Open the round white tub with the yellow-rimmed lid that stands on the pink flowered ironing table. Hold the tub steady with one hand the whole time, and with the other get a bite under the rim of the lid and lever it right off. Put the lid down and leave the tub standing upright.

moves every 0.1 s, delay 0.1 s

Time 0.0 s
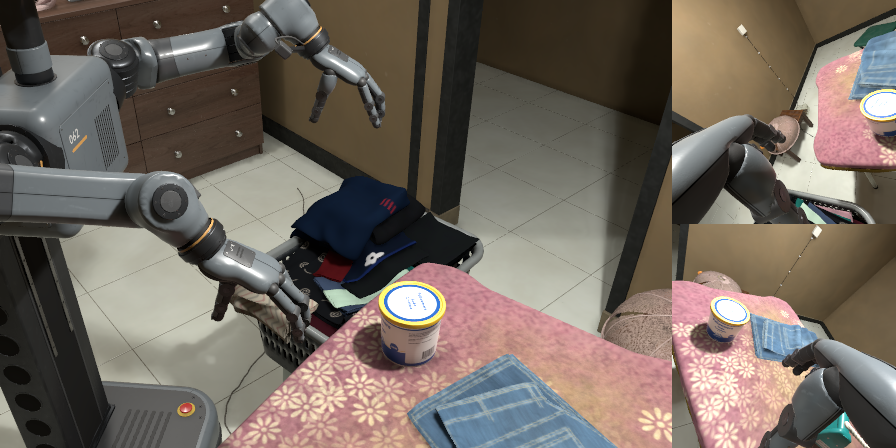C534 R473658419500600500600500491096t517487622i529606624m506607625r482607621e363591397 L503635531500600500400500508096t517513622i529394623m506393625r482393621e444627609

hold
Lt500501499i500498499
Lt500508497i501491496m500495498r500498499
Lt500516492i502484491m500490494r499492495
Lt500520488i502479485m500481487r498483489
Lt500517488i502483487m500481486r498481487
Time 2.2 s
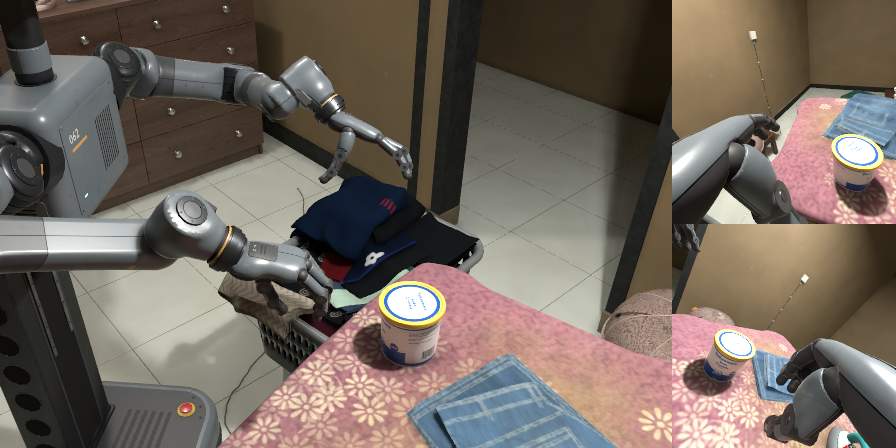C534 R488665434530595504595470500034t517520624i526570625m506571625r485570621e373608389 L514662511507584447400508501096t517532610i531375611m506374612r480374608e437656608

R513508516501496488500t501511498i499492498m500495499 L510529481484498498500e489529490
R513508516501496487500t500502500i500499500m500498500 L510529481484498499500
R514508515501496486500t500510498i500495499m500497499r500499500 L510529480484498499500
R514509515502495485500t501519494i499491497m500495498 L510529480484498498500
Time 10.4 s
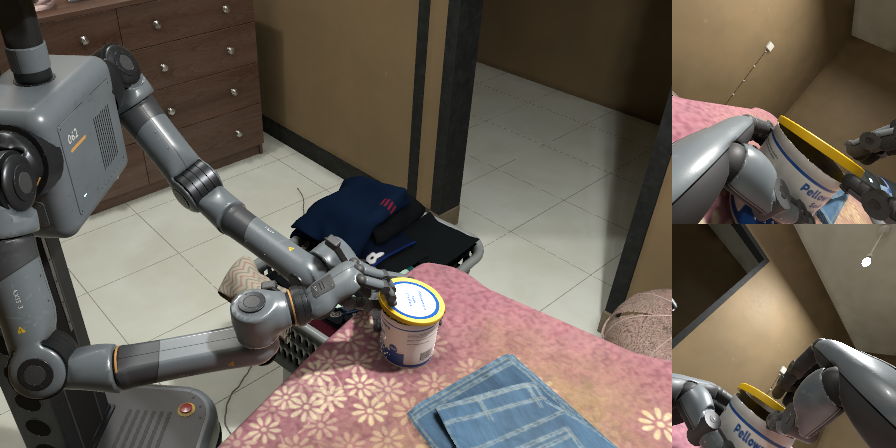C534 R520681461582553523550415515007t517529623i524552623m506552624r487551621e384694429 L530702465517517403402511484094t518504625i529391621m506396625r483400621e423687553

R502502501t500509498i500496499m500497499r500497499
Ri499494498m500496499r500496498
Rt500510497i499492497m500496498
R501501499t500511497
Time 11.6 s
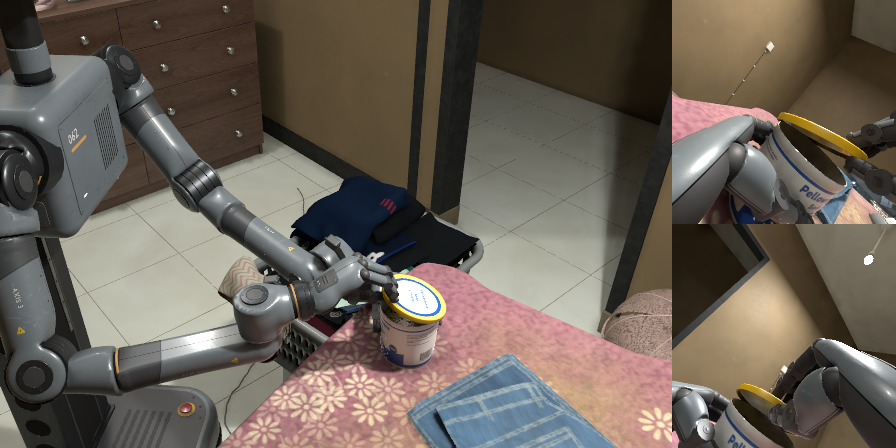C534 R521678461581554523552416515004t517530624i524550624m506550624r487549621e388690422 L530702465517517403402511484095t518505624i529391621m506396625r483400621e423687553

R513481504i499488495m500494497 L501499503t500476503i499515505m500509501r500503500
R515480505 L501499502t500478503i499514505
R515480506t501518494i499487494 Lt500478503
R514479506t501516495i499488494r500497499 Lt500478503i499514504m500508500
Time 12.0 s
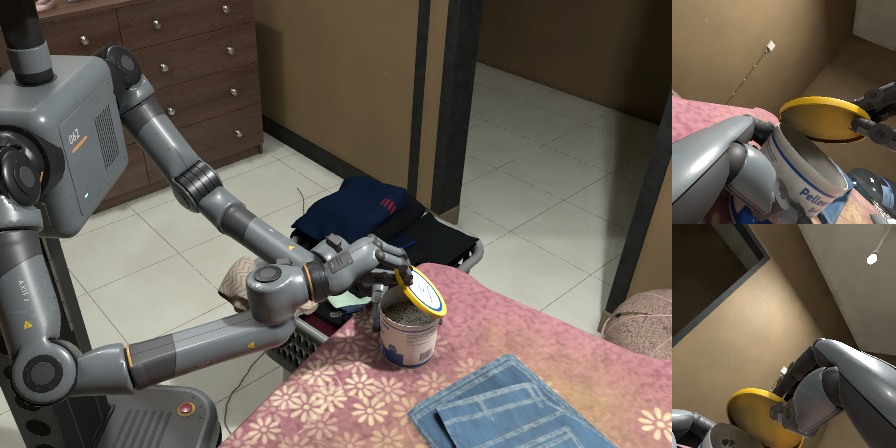C534 R528670463581554523552416515000t517533623i524550624m506549624r487548621e397681414 L530702465518517403402510484096t517507624i530390622m506397625r483401621e422687553

R510477504500499500500t501515495 Lr500501500
R502476501i499490495e510473480 Lt501479503i499513504
R493478497t501514496 Li499512504
R485487490r500497498 Li499512504
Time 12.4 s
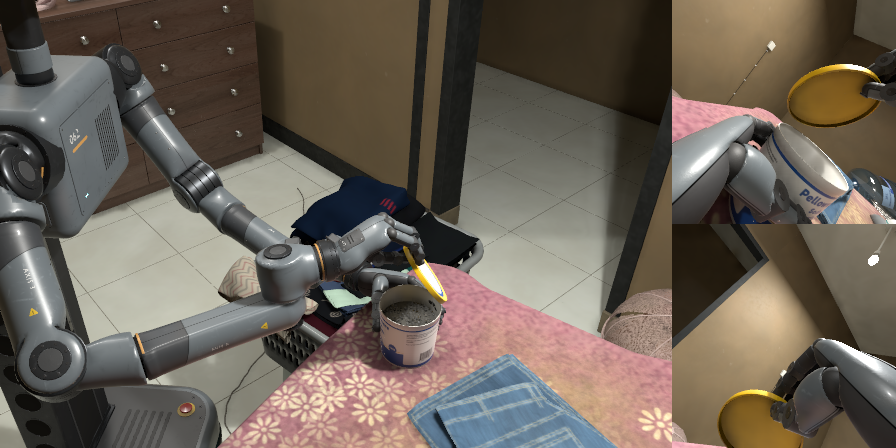C534 R529660463580554523552416516000t517533623i524550623m506549624r487548621e401670406 L530702465518517403402510484096t516507623i529391622m506397625r483400621e422687553

R478495483
R471499476
R467501470
R466506469m500496498r500499499
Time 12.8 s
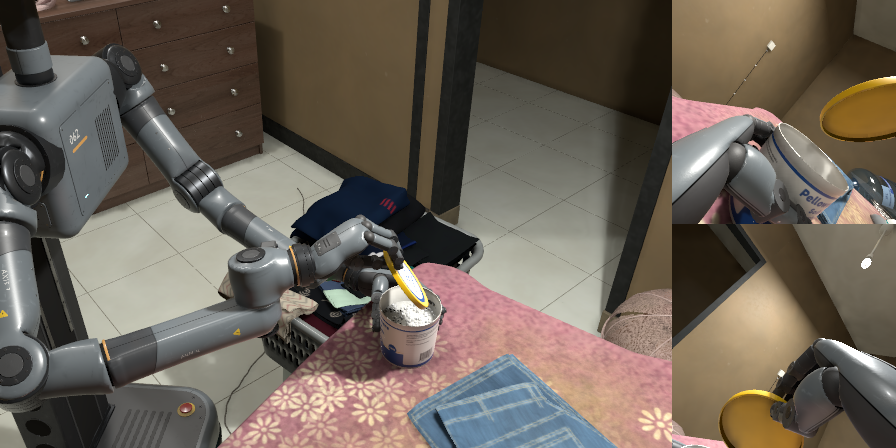C534 R517659453580555524552416516000t517533623i524550623m506548624r487547620e388670400 L530702465518517403402510484096t516507623i529390622m506397625r483400621e422687553

R468512471
R472522475500501500500
R477532478
R484540485
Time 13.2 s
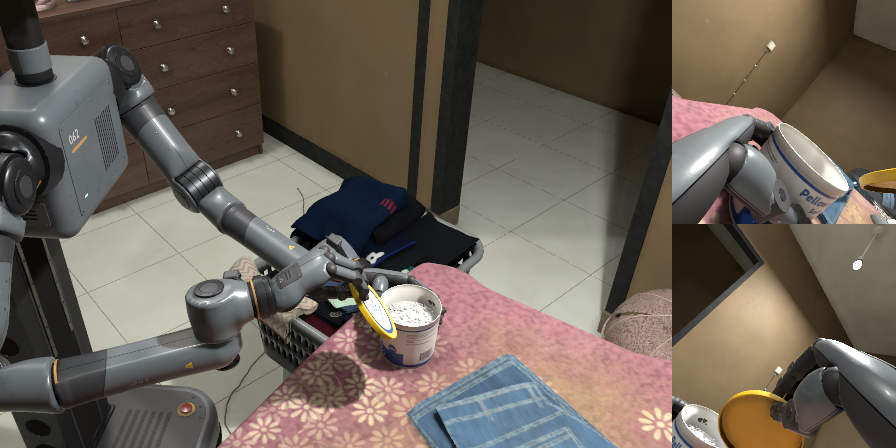C534 R505668442581554523552416515000t517533623i524550623m506549624r487548620e370680407 L530702465518517403402510484096t517507623i529390622m506397625r483400621e422687553

R490544492
R494543497e490530542
R495539498500500501500e494523538
R496533499e496516529
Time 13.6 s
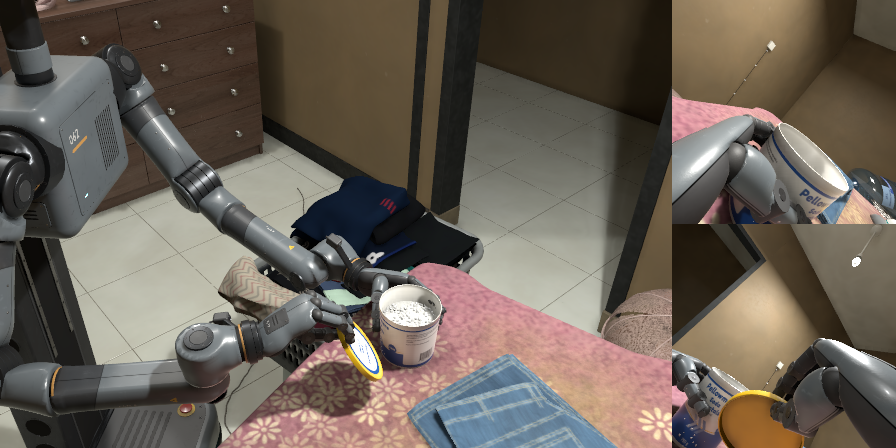C534 R502686440581554524552416515000t517533623i524550623m506549624r487548620e365693424 L530702465518517403402510484096t516507623i529390622m506397625r483400621e422687553

R494527499500500502500
R486521497499500505500
R478518494497500508500t501513496 Lr500502500
R477521493497500510500r500499500
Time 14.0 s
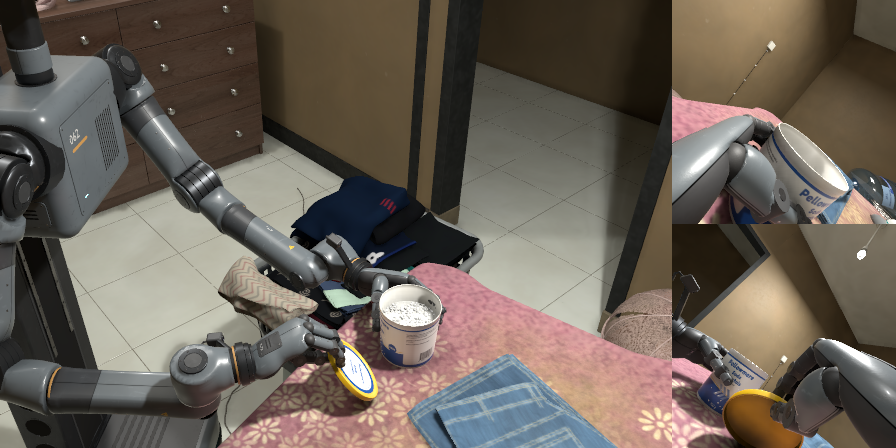C534 R498695438578558523556419516000t517532623i524549623m506549624r487548620e362695427 L530702466518517403402510484096t516507623i529390622m506397625r483400621e422687553

R480522494497500510500t501516495
R483522496498500509500i499492497
R487520497498500507500t502520494m500496498
R493512498499500505500
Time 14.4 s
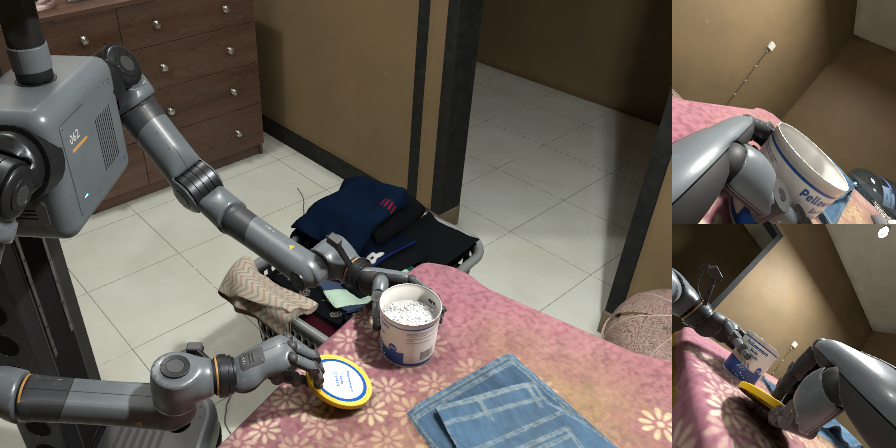C534 R489705436569569520566428520007t516526624i524549623m506551624r487549621e353688419 L531702466518517403402510484096t516507623i529390622m506396624r483401621e422687554

L500500499
hold
R499501499 L499500498
Rt502515497i500495498m500495498r500499500
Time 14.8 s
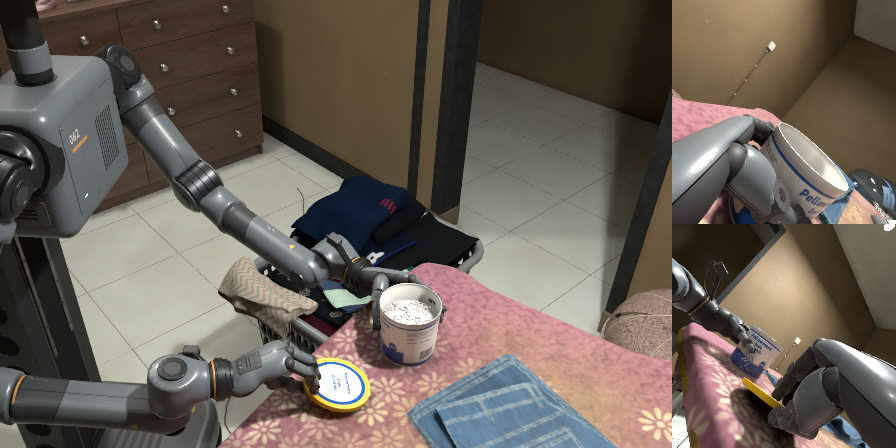C534 R488706436568570520568429520008t515526624i524549624m506551625r487549621e352688418 L531702466518517403402510484096t516507623i529390622m506396624r483401621e423687554

R500502499499500502500t500504499i500499499m500499499r500499500
R501504500499500503500t500499500i500501500m500501500r500501500 L500500499
R501504500499500503500t500499500i500502500m500502500r500502500
R500504500499500504500t500499499i500503500m500503500r500503500
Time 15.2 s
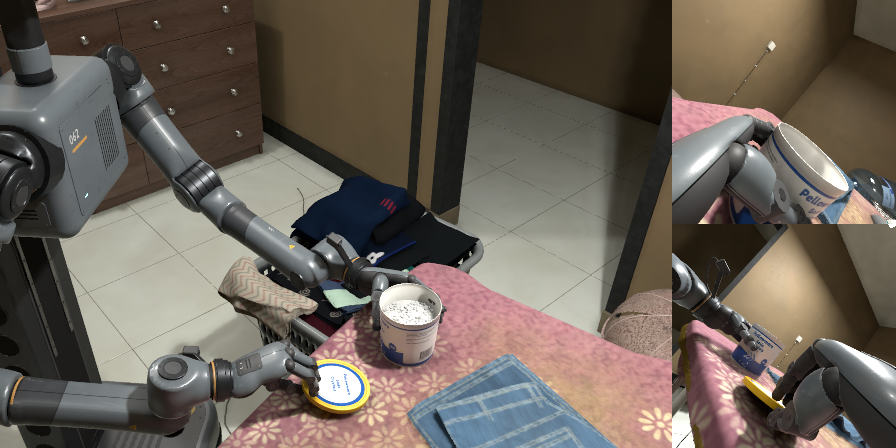C534 R488708436566572519569431520012t515523625i524550624m506552624r487550621e352686416 L531702466518517403402510484096t516507623i529390622m506396624r483401621e423687554

R499503500499500504500t500499499i500503500m500503500r500503500 L499500498
R498501500499500505500t501497499i501511500m500510500r499508500
R496500499499499505500t501495499i502517501m500514500r499513500
R494500498499499505500t501498500i501514501
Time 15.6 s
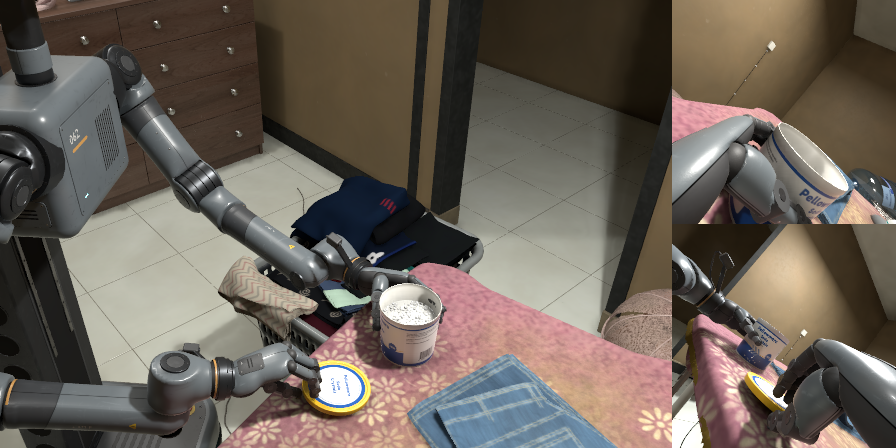C534 R487709435561577518574436522024t516520624i525560624m506561624r487557621e354679408 L530702466518517403402510484096t516507623i529390622m506396624r483401621e422687554

R492500497498500506500t501502500r499509500
R490498497498500506500t501505500r499506500
R490496497499500504500t500506500
R492496498500500503500t500504500
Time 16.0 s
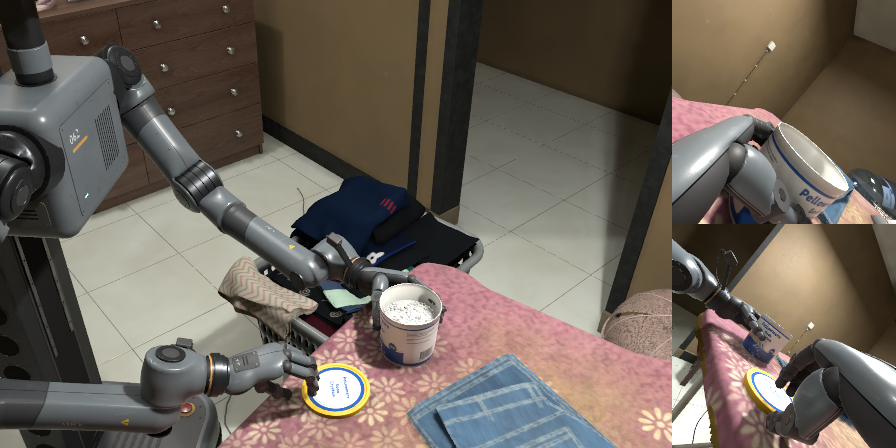C534 R483708434555582516579443523028t517523624i525568624m506568624r486567621e354668399 L530702466518517403402510484096t516507623i529390622m506396624r483401621e422687554

R496497499
hold
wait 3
R499500499
R499500498
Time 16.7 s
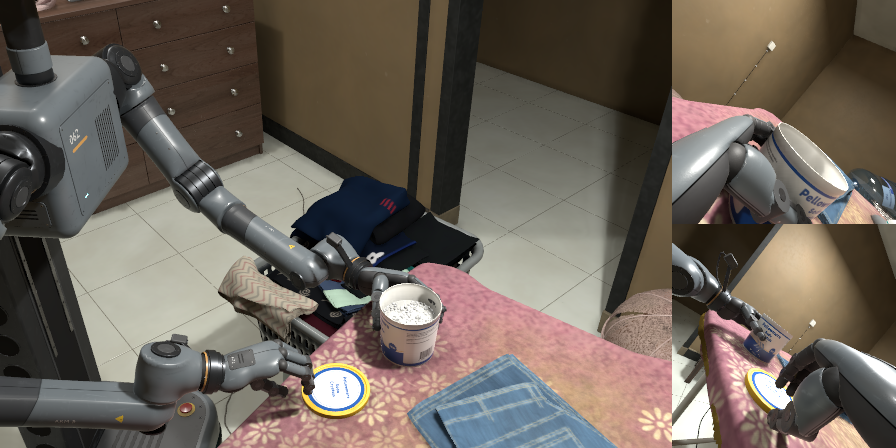C534 R482708434554583516580444523026t517525624i525568624m506568624r486568621e353665398 L530702466518517403402510484096t516507623i529390622m506396624r483401621e422687554

hold
hold
R497493499t500499500i500502500m500501500r500502500 Lt501482503i499512504m500507501
R494484498499500501500t500493500i501507500m500507500r499507500 Lt500492502i500505502m500503500r500501500
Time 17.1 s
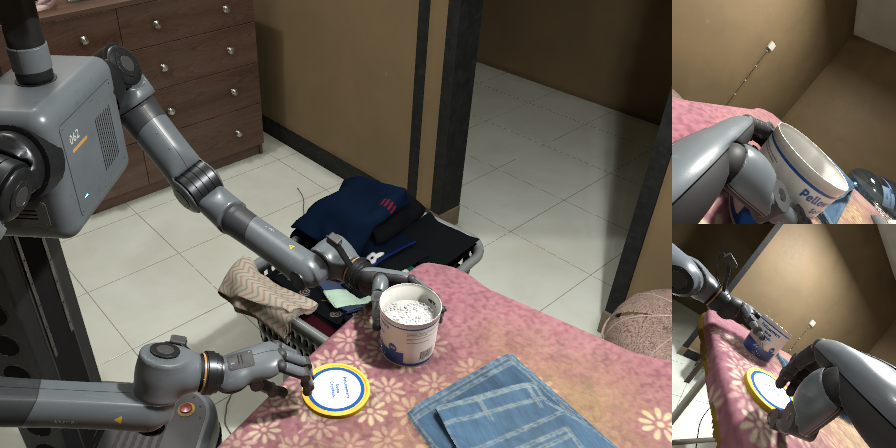C534 R482708433554583516580444523026t517525624i525568624m506568624r486568621e353665398 L530702466518517403402510484096t516507623i529390622m506396624r483401621e422687554

R492477497t500488500i501512500m500513500r499512500 Lt500501500i500499500m500499500r500499500
R491472497500500501500t500483500i502516500m500517500r499516500 L499500499i500499499m500499500
R491470497500500502500t500482500i502518500m500518500r498518500 L499499504t501500500i500500499m500498500r500498500
R492469498t500484500i501515500m500515500r499515500 L498497510t500501500i500499499m500498500r500498500
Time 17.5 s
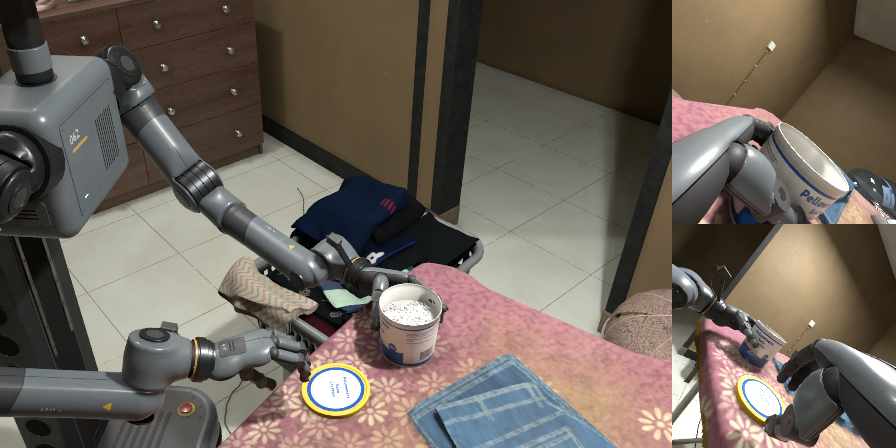C534 R478699432553584515580445523048t517515624i526579625m506580624r485579621e352654393 L530702466518517403402510484096t516510623i530386620m506395624r483399621e422687554

R493470498499500501500t500490500m500509500 L496495520t500501500i500498498m500496499r500496500
R493469498499500501500 L494491529t500510494i501491492m500491496r499487496
R493468499 L494487535t500516492i502485488m500487492r498483493
R494469499500500502500 L494483537t500518490i502484486m500485489r498482490
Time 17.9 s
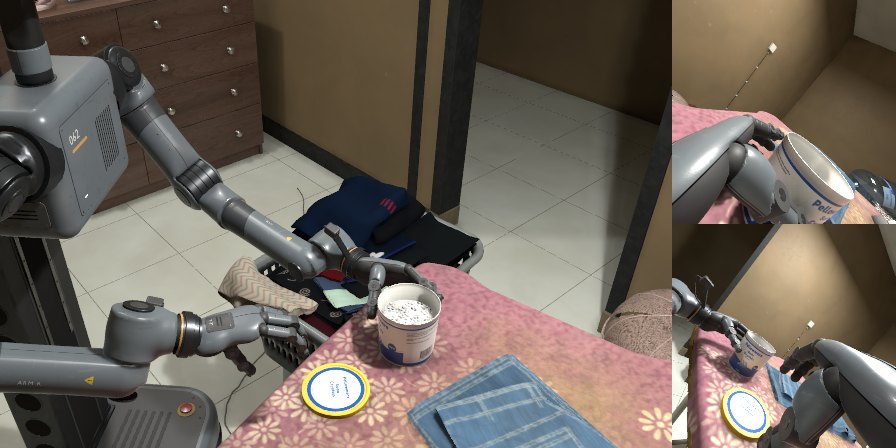C534 R475685431551585515582447524078t517500624i528593625m506594624r483594622e350637389 L529700474518518403402510484096t517513622i530386620m506391623r482394620e420690562

R495473498499500502500 L494479535t500514490m500487490
R496478499 L494476532r499491493
R497483499500500501500 L495477525i500500501
R498487499500500501500 L497481517t499514492i500503503m500498499
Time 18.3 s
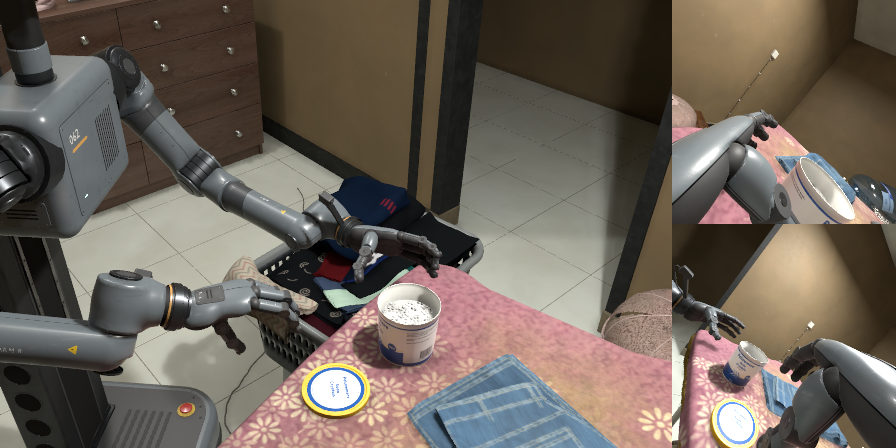C534 R472673431549586514583449524078t516499624i528594625m506594624r483594621e348622390 L526690490518518403402510484096t518519617i532370606m506374611r480375609e418691582

L499489508
R500498500 L500496502
Li500501501
hold
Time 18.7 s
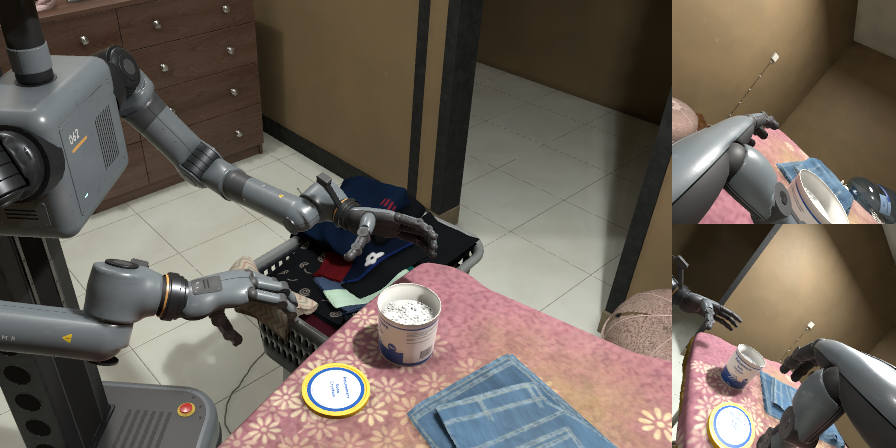C534 R472670431548587514583450524078t516499624i528594625m506594624r483594621e348620390 L525686494518517403402510484096t517533609i531373609m506373611r480373608e418690584

hold
hold
hold
hold
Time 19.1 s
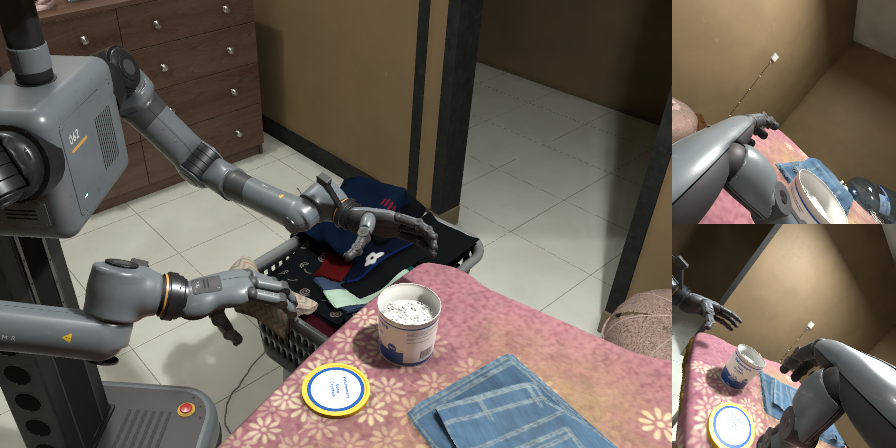C534 R472670431548587514583450524078t516499624i528594625m506594624r483594621e348620390 L525686494518517403402510484096t517534609i531374610m506373611r480373608e418690584

hold
hold
hold
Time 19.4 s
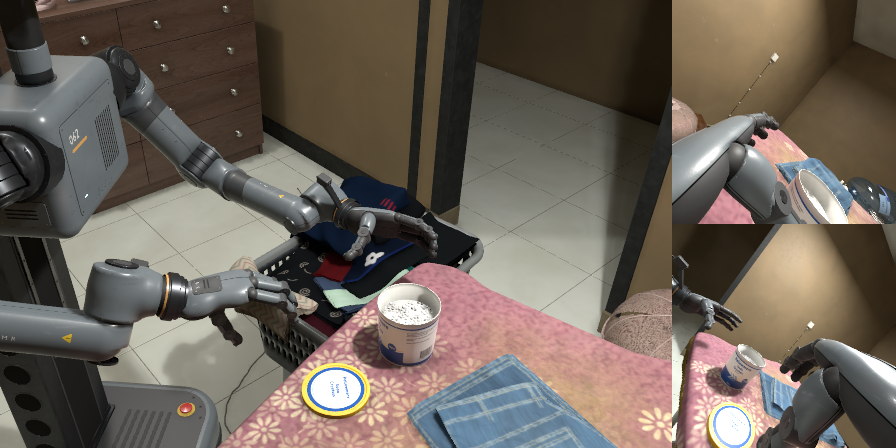C534 R472670431548587514583450524078t516499624i528594625m506594624r483594621e348620390 L525686493518517403402510484096t517534609i531374610m506373611r480373608e418690584

hold
hold
hold
R500500500 L500500500
done
